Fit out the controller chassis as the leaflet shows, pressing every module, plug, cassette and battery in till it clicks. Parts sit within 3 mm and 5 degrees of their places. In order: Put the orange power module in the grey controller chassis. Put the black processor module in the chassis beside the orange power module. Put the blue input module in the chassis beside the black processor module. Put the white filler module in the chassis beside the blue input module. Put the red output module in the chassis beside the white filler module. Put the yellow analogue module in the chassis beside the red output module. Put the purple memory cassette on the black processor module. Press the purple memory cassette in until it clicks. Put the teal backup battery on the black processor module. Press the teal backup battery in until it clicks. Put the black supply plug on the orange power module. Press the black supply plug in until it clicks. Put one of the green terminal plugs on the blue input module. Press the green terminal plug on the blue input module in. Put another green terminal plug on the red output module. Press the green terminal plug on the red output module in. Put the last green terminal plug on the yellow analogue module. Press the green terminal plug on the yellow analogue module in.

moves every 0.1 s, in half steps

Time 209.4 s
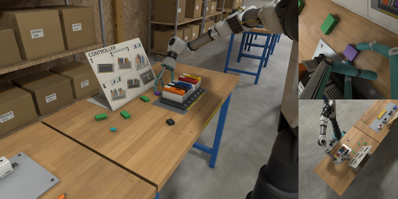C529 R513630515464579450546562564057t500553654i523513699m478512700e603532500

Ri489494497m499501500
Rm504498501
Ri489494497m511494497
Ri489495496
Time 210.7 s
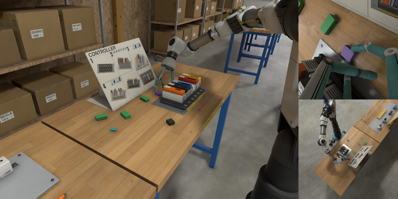C529 R513630514464579450546562564049t500553654i514505697m478510699e603531500

R517426489500504498500
R525412483496510494500
R533410484489524483500
R533420486481540475500
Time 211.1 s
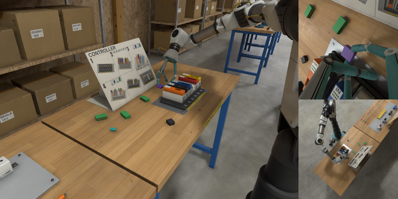C529 R517617513464579451552561560049t500553654i515505697m480513699e612524501

R533436486478550467500i488500497m505496498
R535448488476556465500
R530456492476556465500i490501497m507499498
R526464493474556463500i492501498m509499498
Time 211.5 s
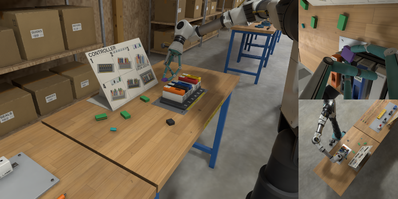C529 R522608512464580451578554531049t500553654i513505696m477511699e620519500

R524468491474556463500m510498498
R524470491474556465500i493500498
R527474489476556465500
R527476489476556465500
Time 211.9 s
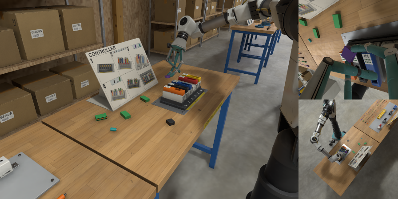C529 R526603511465580451592538495049t500553654i513505696m477512699e624516499

R525478489476556465500
R525478487474558465500
R525480487474558465500
R525482485474558465500
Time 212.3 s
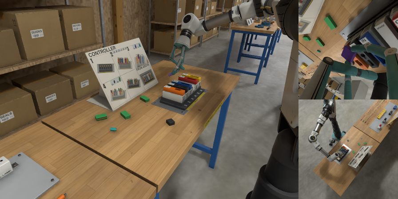C529 R530600509465580451590514459049t500553654i513505696m478512699e629513498

R525484485474556467500
R525486483474556467500
R525488481474556467500
R523490479474556467500e524502493
